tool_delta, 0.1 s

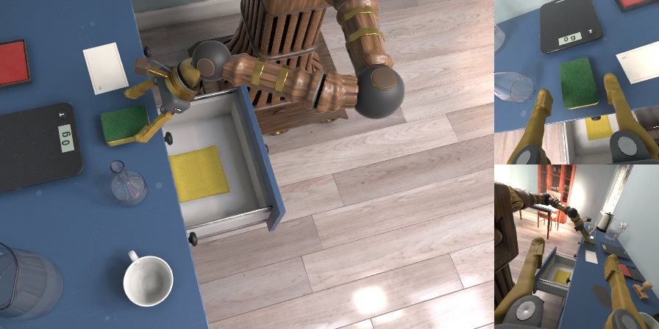R -243 676 922, 40 7 -91, -92 1 -40, 100. L -155 847 417, -71 67 -21, -28 1 96, 88. Camera 1703, 8 93 35, 100 -8 0

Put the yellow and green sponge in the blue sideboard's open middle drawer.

R500500500500500500500 L495502533499500500496
